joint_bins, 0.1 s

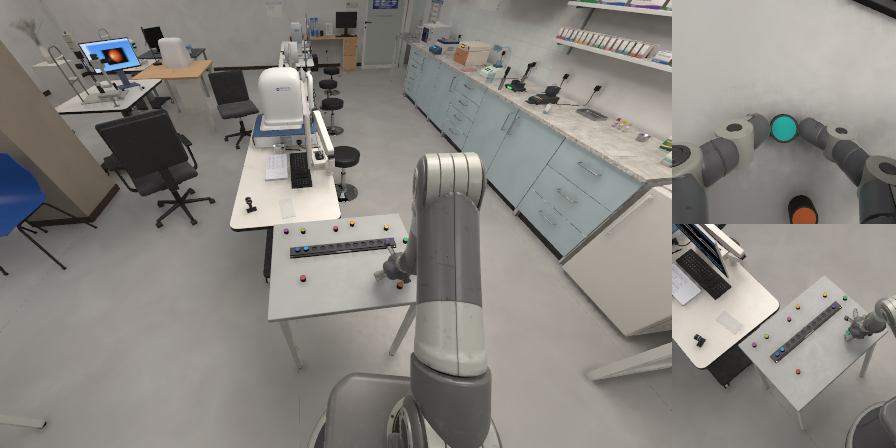R joints -2 47 -10 120 112 25 -66, 605 -3 29, 40 18 -90, 50 -87 5, 22, tips 0 -23 176, 30 121 160, 0 22 178, -30 121 160. Torso joints 827. Camera 21 163 898, 70 5 -72, 8 -100 0

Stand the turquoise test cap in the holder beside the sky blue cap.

129 123 130 130 123 125 134 10 128 128 128 128 128 128 128 128 128 128 128 128 128
